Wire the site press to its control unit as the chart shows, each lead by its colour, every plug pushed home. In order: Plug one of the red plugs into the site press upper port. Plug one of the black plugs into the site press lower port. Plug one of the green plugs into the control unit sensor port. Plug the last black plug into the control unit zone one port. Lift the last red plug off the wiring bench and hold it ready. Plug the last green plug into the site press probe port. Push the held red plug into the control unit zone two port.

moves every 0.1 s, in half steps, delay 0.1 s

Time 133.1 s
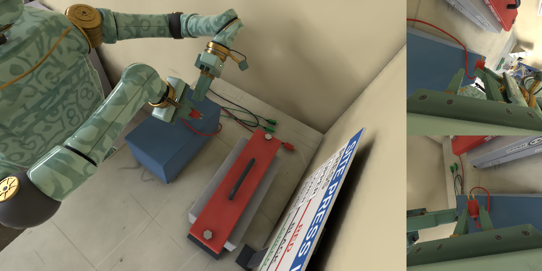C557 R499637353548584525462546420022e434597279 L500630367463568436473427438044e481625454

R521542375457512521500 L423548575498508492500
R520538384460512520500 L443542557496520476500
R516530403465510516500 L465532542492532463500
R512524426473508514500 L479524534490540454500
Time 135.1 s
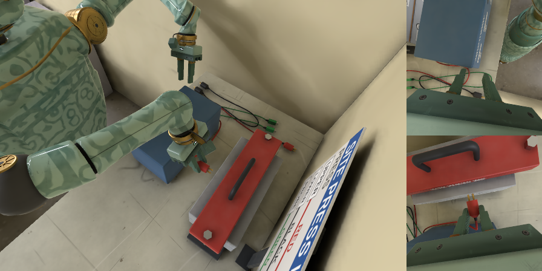C557 R505649318529594483446501416022e433590282 L491654409497590456429529564038e447601490

L514512532513554463500
L514512532513556463500
L515514533514558464500
L515514533516556465500
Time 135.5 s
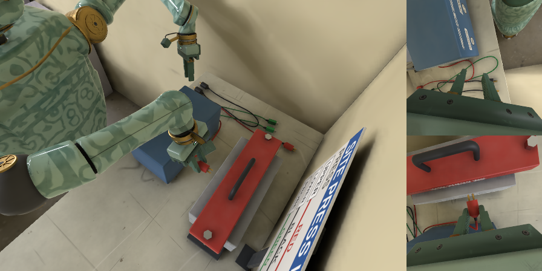C557 R505649318529594483446501416022e433590282 L494657416506592462469538587035e443597491

L515512533518556466500
L514512532520558467500
L515512533520558467500
L515512533520556470500
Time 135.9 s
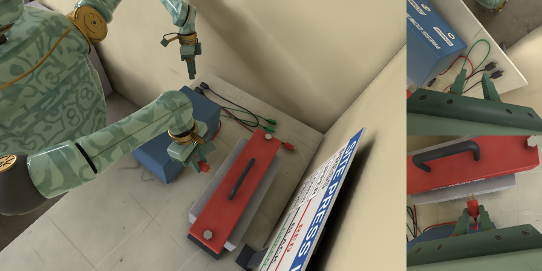C557 R505649318529594483446501416022e433590282 L498661424516594470522526594035e440594492

L517512531522556471500
L518512529525558473500
L515508521521546477500
L507504511
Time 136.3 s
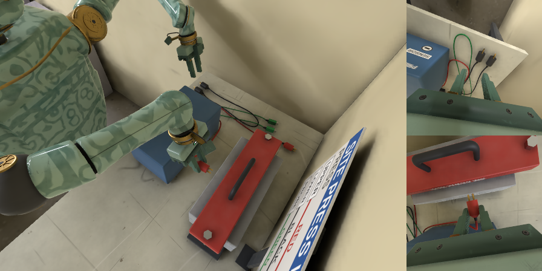C557 R505649318529594483446501416022e433590282 L501663429523594476557507582035e439594492

hold
hold
L500498500500500500500
hold
hold
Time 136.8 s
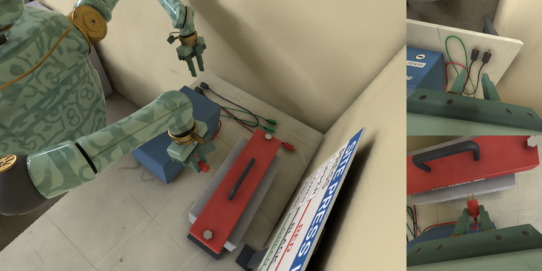C557 R505649318529594483446501416022e433590282 L502664431526594477565500576035e438594492

L498500499
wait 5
L496498502
hold
hold
L500500500
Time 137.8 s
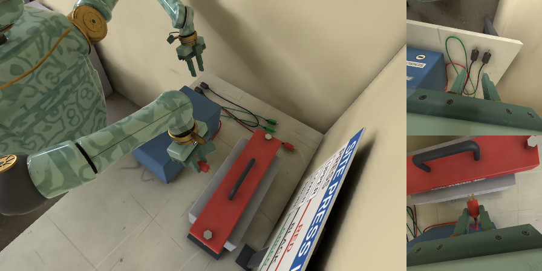C557 R505649318529594483446501416022e433590283 L502664431526594477565500576035e438593492

hold
R498504499
R497522498500502500500
R493544496500504500500
R495560497500504500500
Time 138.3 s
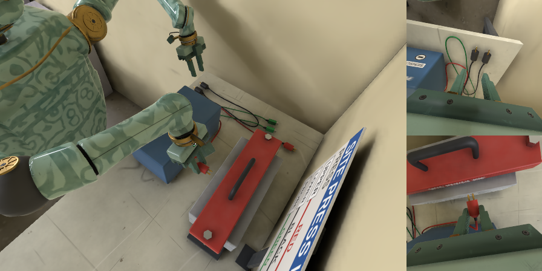C557 R505652318529594483445501416022e434591282 L502664431526594477565500576035e438593492

R497564498e508544495
R499556502
R497542501500500500500
R497522501
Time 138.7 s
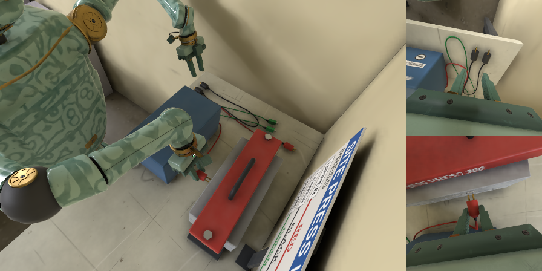C557 R504665318528594482444501417022e435599281 L502664431526594477565500576035e438593492

hold
hold
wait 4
R499498497
R500498496502502501500
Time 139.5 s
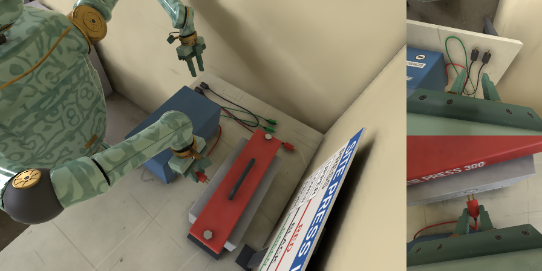C557 R504667318528594482444501417022e435600281 L502664431526594477565500576035e438593492

R502498492
R505500491
R507500492
R509498493
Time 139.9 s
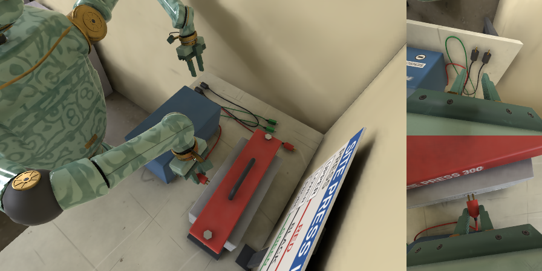C557 R505667316527595483443501418022e435601281 L502664431526594477565500576035e438593492

R510498492
R512500491
R512500491498502499500
R512500491
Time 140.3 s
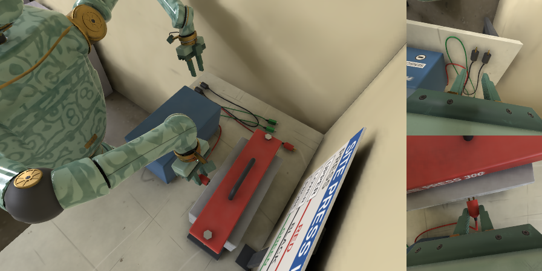C557 R506666316527595483443501418022e435601282 L502664431526594477565500576035e438593492

R516500489
R517500487
R518500485
R521500485
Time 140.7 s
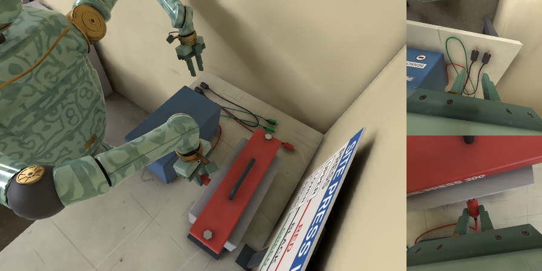C557 R507666315526595482443500418022e436601283 L502664431526594477565500576035e438593492

R518500485
hold
R517500487
R513500489
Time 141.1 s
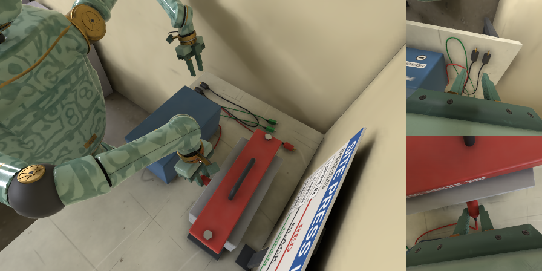C557 R508666315525595483443500418022e436602284 L501664431526594477565500576035e438593492

R509500493
R503500495
R501500498
R498500499
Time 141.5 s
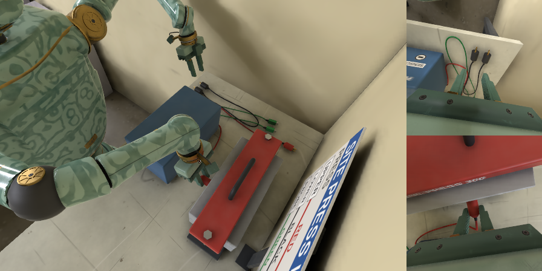C557 R508666315526595482443501418022e436601283 L502664431526594477565500576035e438593492

hold
hold
R497498501500500500516 L498530499
L498562496
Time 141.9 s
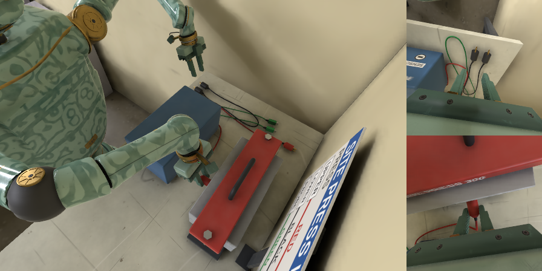C557 R508667315527595482443501418034e436601283 L502666431526594477565500576035e439594492

L498570496
R500494500 L498556499
R493464503 L498530499
R482432503 L498510499
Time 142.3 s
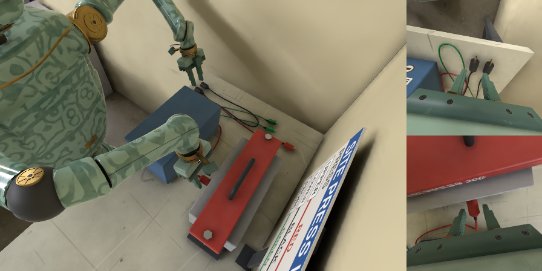C557 R507666315527595482443501418038e436601282 L502678431526594477565500576035e442598492

R455416494
R426420479502500501500
R404434466508494502500
R392444459517484503500
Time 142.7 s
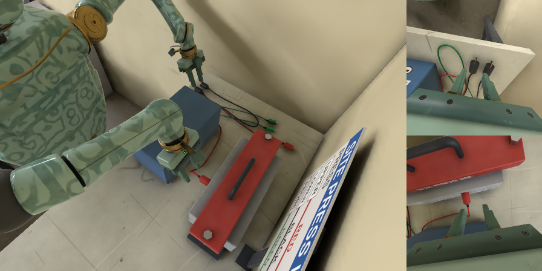C557 R497649313528595483444502417038e430590276 L502678431526594477565500576035e442599492

R389444459527472505500e404500380
R393440464535466504500e394516385
R405444469536466503500e394520404 L500498500502500501500
R418450474532468501500
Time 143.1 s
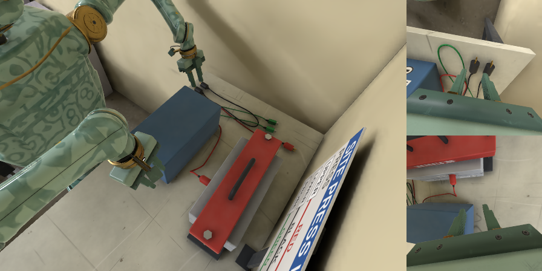C557 R475637305528596507461518410038e411588252 L502678430526594477565500576035e442599492

R435460480525474501500
R451470485521482501500
R472484492512490500500
hold
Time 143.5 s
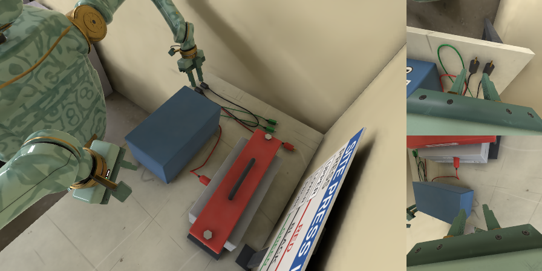C557 R462630301526592528476534409038e394591241 L502678430526594478565500576035e443599492

hold
hold
hold
R498498499
hold
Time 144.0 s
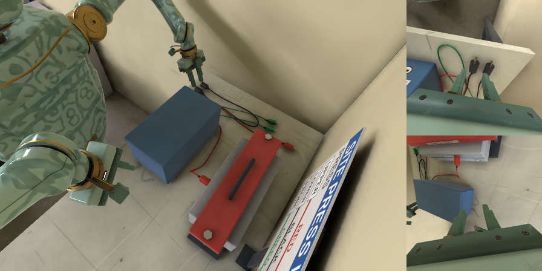C557 R462630301526592528477534409038e393592240 L502678430526594478565500576035e443599492

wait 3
R500500500
hold
hold
R500500500
hold
hold
L496524500
L493550500499500497500
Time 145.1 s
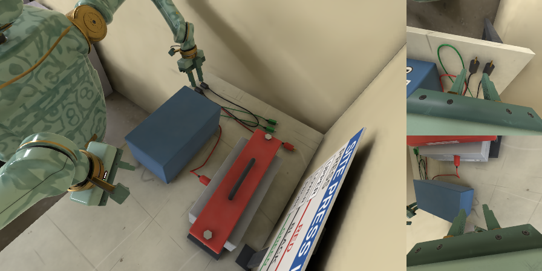C557 R462630301526592528477534409038e393592240 L502678430526594478565500576035e443599492

L493556500
L497542501
L498524499
hold
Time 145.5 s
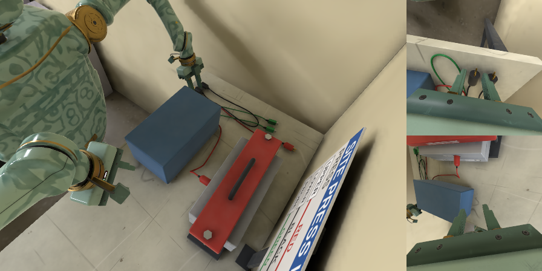C557 R462630301526592528477534409038e393592240 L501688430526594478565500576035e445603491

L500502500
hold
hold
hold
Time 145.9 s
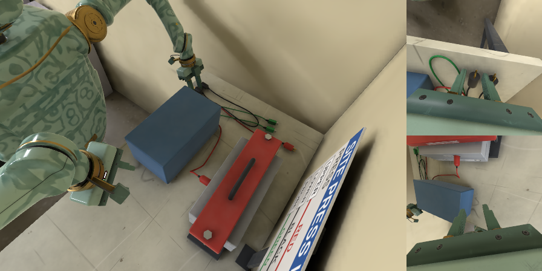C557 R462630301526592528477534409038e393592240 L501688430527594478565499576035e445604491

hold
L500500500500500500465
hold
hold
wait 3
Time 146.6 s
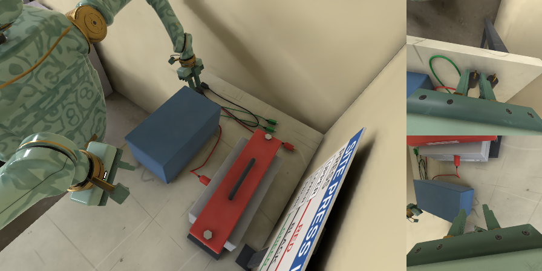C557 R462630301526592528477534409038e393592240 L501688430527594478565500576023e445604491

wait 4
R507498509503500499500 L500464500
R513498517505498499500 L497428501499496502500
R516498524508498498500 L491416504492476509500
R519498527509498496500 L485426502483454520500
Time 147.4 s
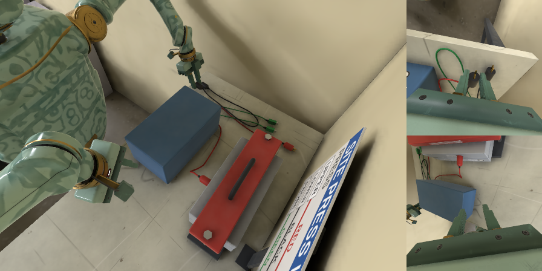C557 R464629304526591532478538410038e395592241 L500677431526594478560503580024e441597492

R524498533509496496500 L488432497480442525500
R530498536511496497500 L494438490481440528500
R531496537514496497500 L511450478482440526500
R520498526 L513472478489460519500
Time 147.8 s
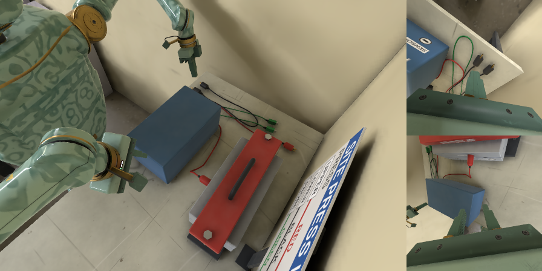C557 R469629310527588538481544412038e400594243 L499665429519595475525520595000e439592492

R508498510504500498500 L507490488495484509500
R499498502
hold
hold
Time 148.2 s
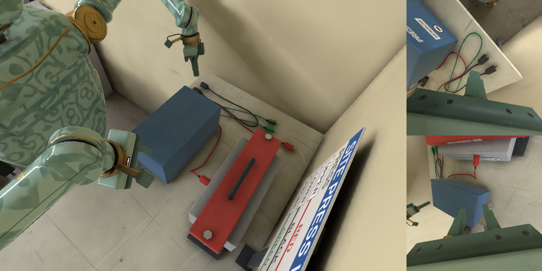C557 R471629312528587541482547413038e402595244 L501663427517595473512525596000e442595491

L500502500503504499515
L495520504512522496500
L491538507524544491518
L490548508530556492500
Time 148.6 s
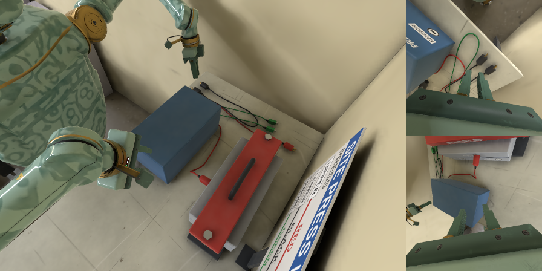C557 R471629312528587541482547413038e402595244 L500666428516596477522519596029e442596491

L492550509530554492504
L496548507522538494500
L495544504513522498500
L496526502504510500500
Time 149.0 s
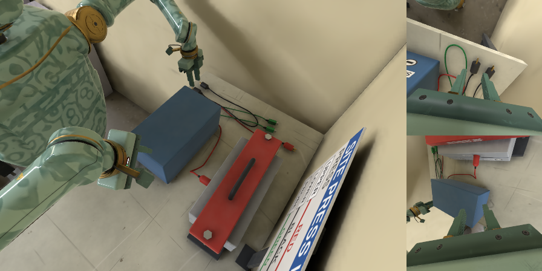C557 R471629312528587541482547413038e402595244 L499676429515598490553501585034e447604490

L497510501
hold
hold
hold
L501514503501500498500
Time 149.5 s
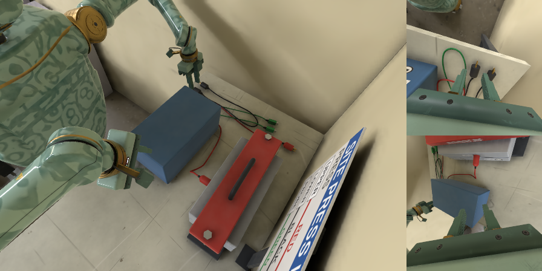C557 R471629312528587541482547413038e402595244 L499679429514598490555500583034e448606490

L501530503
L501540503
L500538500
L499530502500502500500
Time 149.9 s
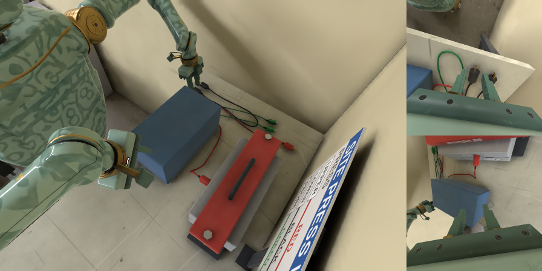C557 R471629312528587541482547413038e402595244 L499685430515598491555500583034e449609490

L498520499
L500510500
L500504500
hold
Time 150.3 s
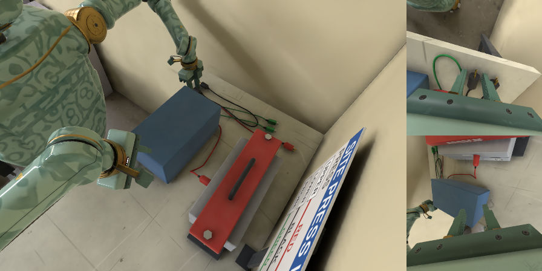C557 R471629312528587541482547413038e402595244 L499689430515598490556500583034e449611489

L499502502500500500466
hold
hold
L499502502
hold
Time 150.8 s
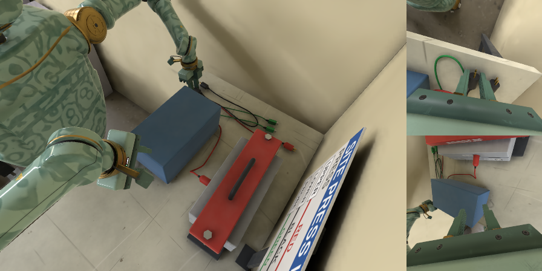C557 R471629312528587541482547413038e402595244 L499689430515598490556500583022e449611489

hold
R505498508503500499500 L504470498
R510498515505498499500 L510438492500494500500
R514498520505498499500 L520432479495476504500
R515498521507498497500 L527448467488454509500
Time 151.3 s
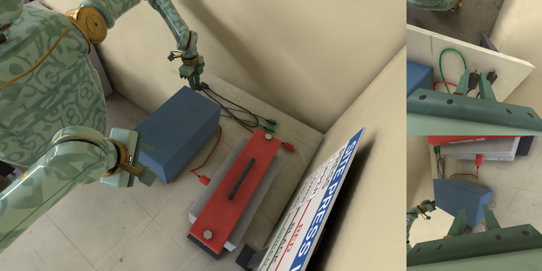C557 R473629314528586543483549414038e403596244 L500681429515598490553500585022e449609489

R521498524508498498500 L534462462486442512500
R523498528508498498500 L535468461485438514500
R524496530509498496500 L536472459486436515500
R524496533512498496500 L535474458487436513500
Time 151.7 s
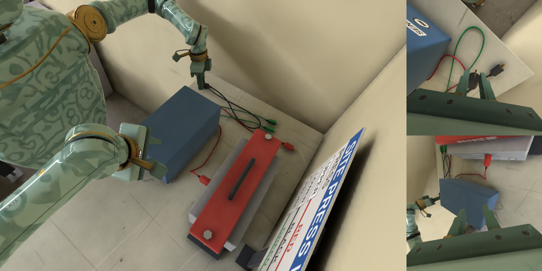C557 R477628319529583548485553417038e407598247 L507673421510598485514513598022e454620485

R524496533512496496500 L535474458487438513500
R526496534512496496500 L534472459488438516500
R526496534512498496500 L534472459490436517500
R526498534511498497500 L535474461490436517500
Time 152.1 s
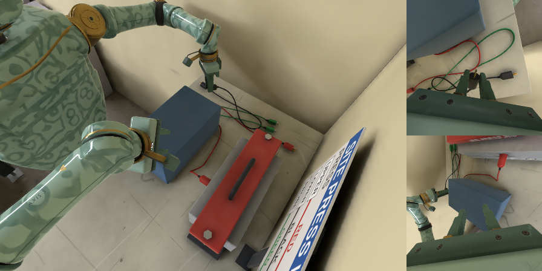C557 R483628326530578556488561421038e412600250 L514667412506598481468520593022e463627477

R525496532511498497500 L535474461490438517500
R524496533512496496500 L534472459490438517500
R524496533512496496500 L535472458490438520500
R527496533510498494500 L534472459492438521500
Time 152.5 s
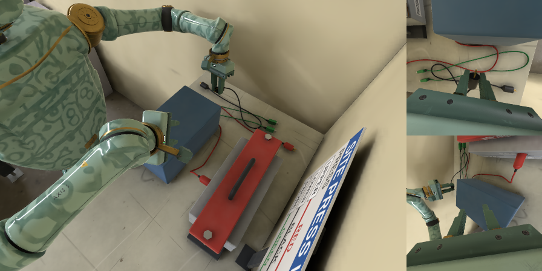C557 R488627333530572562492567426038e417604254 L522662403503597476428519567022e471628468

R527496533510498494500 L534472459492438521500
R526496534512498496500 L534472459494438522500
R524496533512498496500 L535472461494438522500
R524494533512498496500 L535472461494438522500
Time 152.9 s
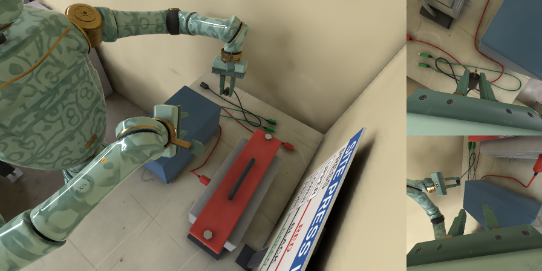C557 R494627340531566568495573432038e422607259 L529656395498596472404506528022e478626458

R523496532511498497500 L534472459496438523500
R523498532509498496500 L528470456497440524500
R522496529509498496500 L521468454497440524500
R519496527509498496500 L509466454496440526500
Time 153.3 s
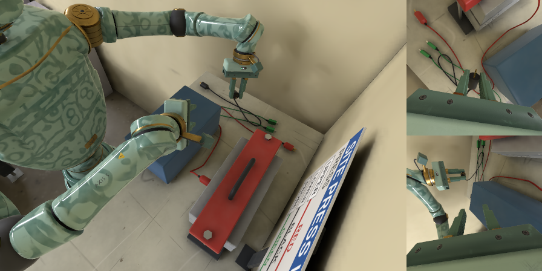C557 R499626347531560574498578437038e426610264 L536650386494594468402489485022e484621448

R518498525509498496500 L492466455498440527500
R516500524508498495500 L477468456498440527500
R514502523 L464472460500442528500
R511504521503500499500 L453474465499442529500
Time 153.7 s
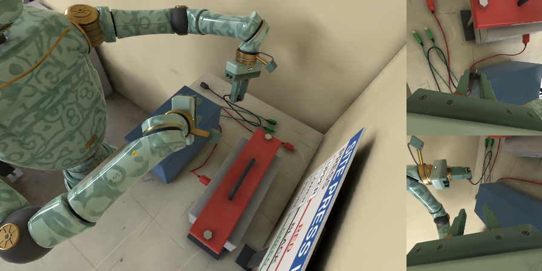C557 R504626352531555578501581442038e430613269 L533643376490592463425469441022e487614443

R509504520 L450474467498442531500
R508506519 L449476469499442532500
R505508515 L450478470501442533500
R503508514 L450478470502444532500
